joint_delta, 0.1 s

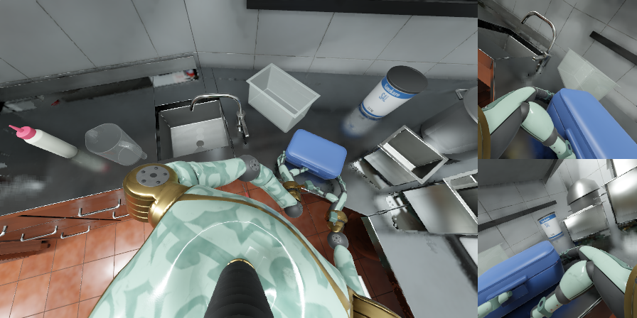R joints 164 141 -22 101 -92 11 22, 402 -172 883, 56 77 -30, 81 -59 2, 81, tips 13 -11 103, 20 95 102, 3 90 105. L joints 55 -21 56 61 12 104 42, 420 -41 892, 93 -25 -26, -19 -96 22, 81, tips 4 9 103, 22 -94 102, 4 -92 105. Torso joints 756. Camera 104 27 1472, 33 20 -92, 52 -86 0

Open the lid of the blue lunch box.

R513499484498493481507489t500500500i498465507m500492502 L502494504496495485502489t517502501i495530507m499513502
